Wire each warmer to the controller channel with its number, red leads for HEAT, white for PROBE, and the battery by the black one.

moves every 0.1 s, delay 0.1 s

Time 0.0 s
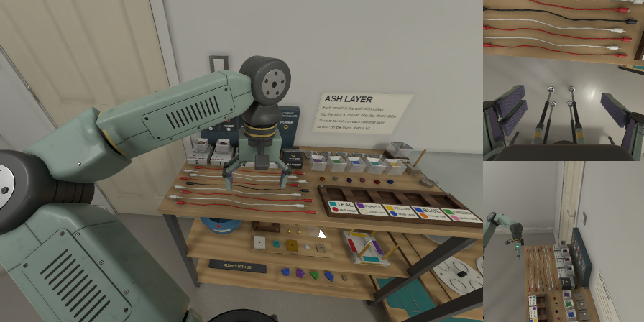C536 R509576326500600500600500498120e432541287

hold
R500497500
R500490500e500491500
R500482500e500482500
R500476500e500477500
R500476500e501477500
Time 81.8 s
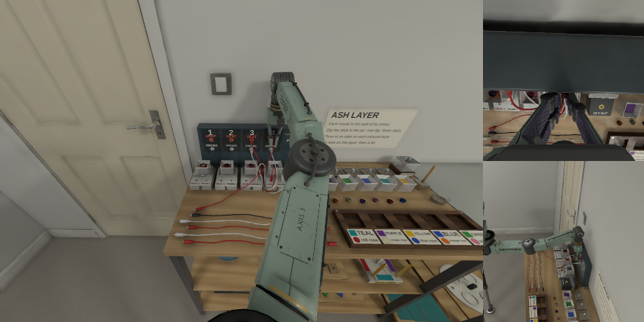C536 R536593414500600506600500501010e536559325

hold
R500500503
R500500501
R500500499
R500500498
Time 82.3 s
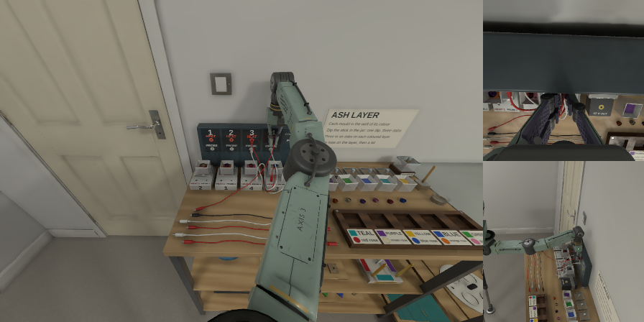C536 R536593414500600507600500501010e539559323

hold
hold
R500500498500500500510
hold
hold
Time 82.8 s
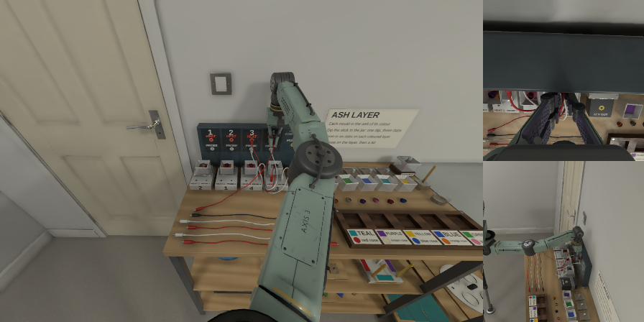C536 R536593414500600508600500501014e540559323

hold
hold
hold
R500486496500500500497
R498472489
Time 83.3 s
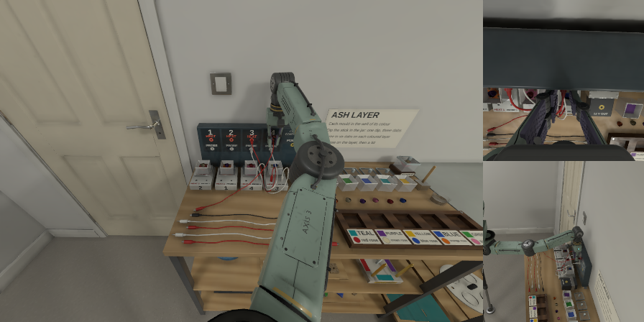C536 R536591413500600508600500501021e540558322

R494463475e516479485
R489465462499499500500
R483474454499492500500
R475485453499483500500
R470494456498476499500e524499480
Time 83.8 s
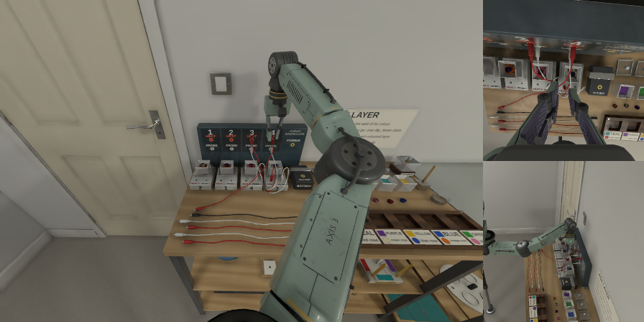C536 R529576394500600508599499513018e554551311

R468500461497472499500e516501486
R465503464497469499500e511497488
R465506468498469500500e507495491
R463509470498468500500e504499496
R461510472498468500500e501505502
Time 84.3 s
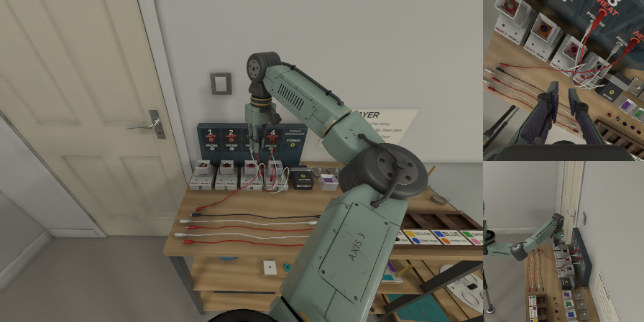C536 R509578375499600505575497566018e560550305

R460512474498469500500e497509508
R458514476498468500500e495502506
R459516478499469500500e493497505
R458517479499469500500e490500509
R458519481499470500500
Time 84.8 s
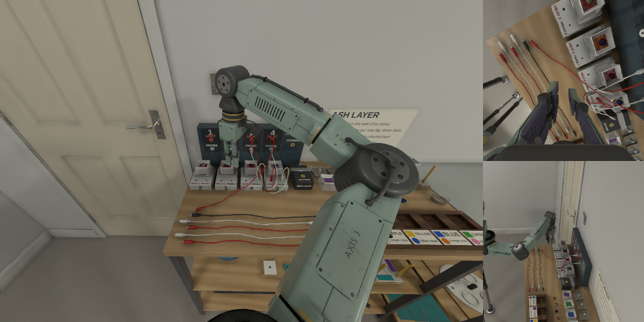C536 R489585363498600503533498594018e557551308

R458521484499471500500
R458525485499471501500
R458528486499471501500e482517520
R460532488499473501500e481517519
R463536490499475501500e481519518
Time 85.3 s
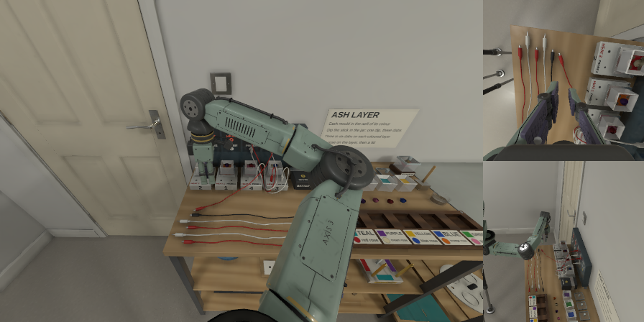C536 R465601355497600500477500597018e548560318

R471539492500480501500
R480539495500485501500
R488532497500492501500
R494524499
R498513500500500500500
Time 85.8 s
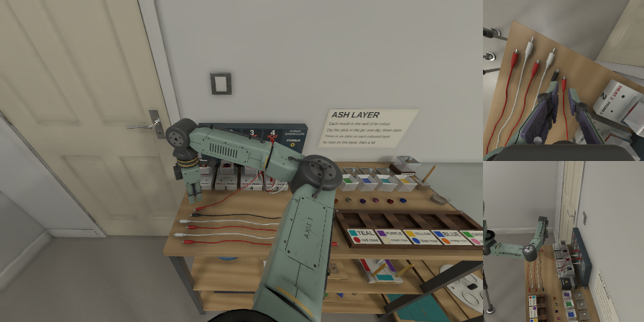C536 R457617353497600499459500591018e543570324

R500504500
hold
hold
hold
R505506502e506501497
R510512504500501500500e508503496
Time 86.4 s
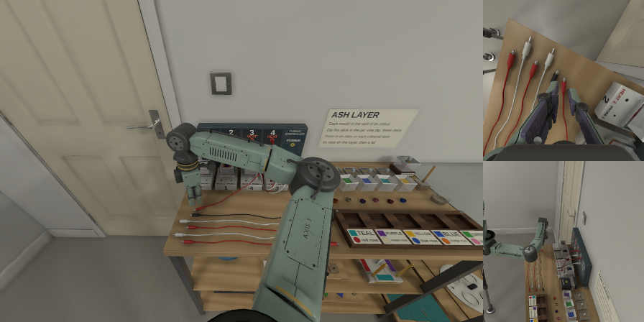C536 R458619354497600499459500591018e544571323

R512519505500502500500e509509496
R510522505500503500500e509511496
R507523503
R503519502
R500514500
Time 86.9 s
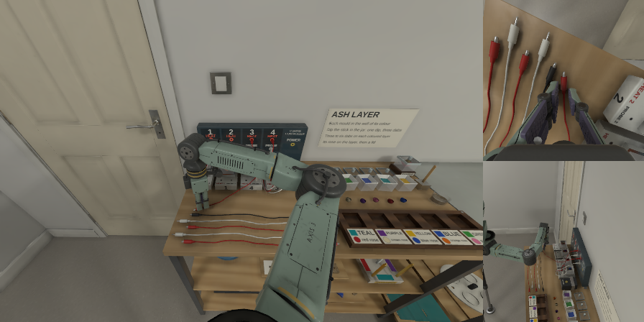C536 R462629356497600499462500593018e547576322

R500510500
R500505500
hold
R500501500500500500482
hold
hold
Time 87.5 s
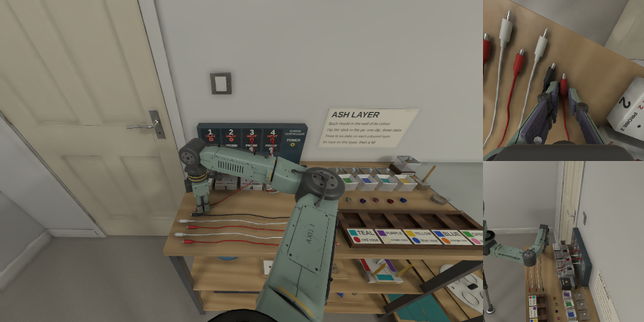C536 R462632356497600499462500593013e547577322

hold
hold
hold
hold
hold
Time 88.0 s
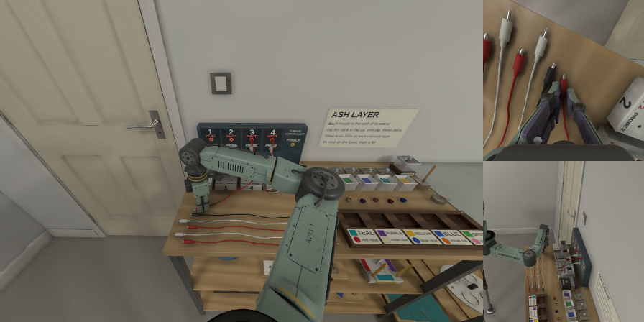C536 R462632356497600499462500593011e547577322

R502487501500498500500
R506472503500494500500
R513462508501487500500e505482495
R520460512502480500500e509481492
R524465516508477499500e515485488
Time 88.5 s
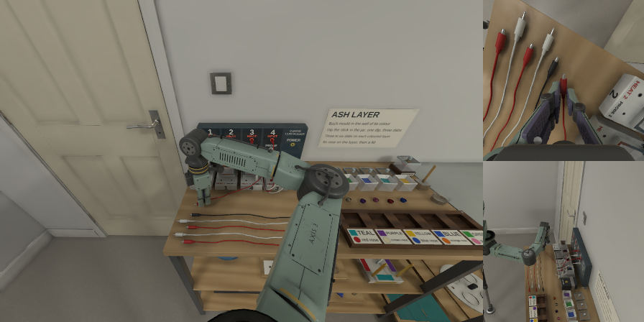C536 R467618358497600500446498584010e550571320

R526473517515476498500e521488483
R526479517521478496500e525490479
R525483517524480495500e527493476
R524487517526481493500e528496474
R523489517526482492500e527499473
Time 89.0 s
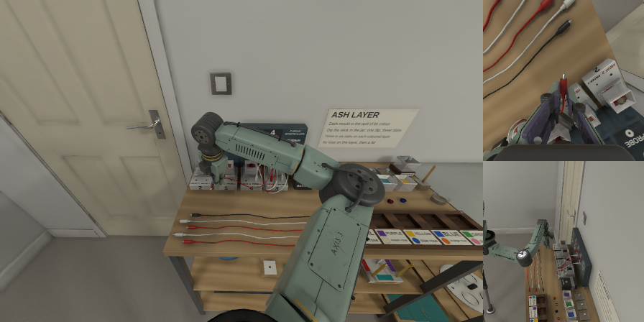C536 R480607367498595531419480556010e562567309

R523492516527484491500e527502471
R523494516528485489500
R523496516528487488500
R522497515528488487500
R522500515529490487500
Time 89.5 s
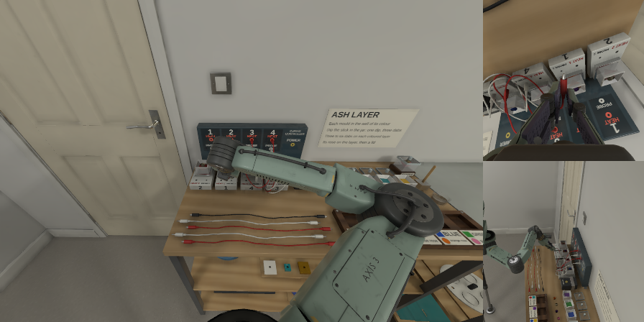C536 R492603375500569572404479520010e575569294

R521503515529492487500
R520507514529493486500
R519510513529495487500
R517516512528498491500
R514521510524500495500
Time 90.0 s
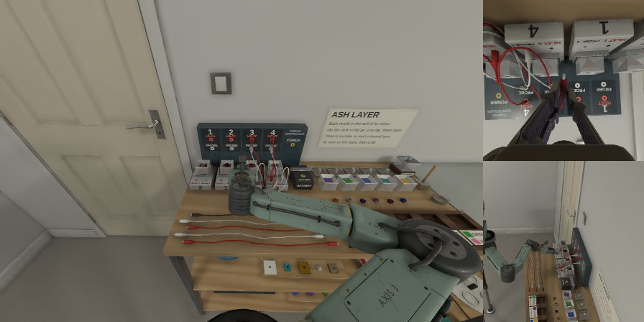C536 R502607382501524597400499501010e583586282

R508522506515500498500
R503519503507500499500
R501511502
R501505501
hold
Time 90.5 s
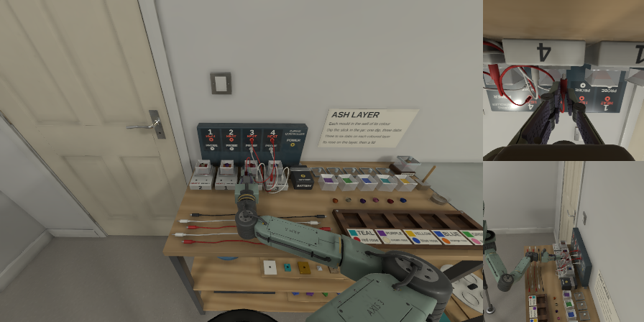C536 R505616385502505600400501501010e582599280

hold
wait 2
R500501500
R500503500
R500505501
R500505501
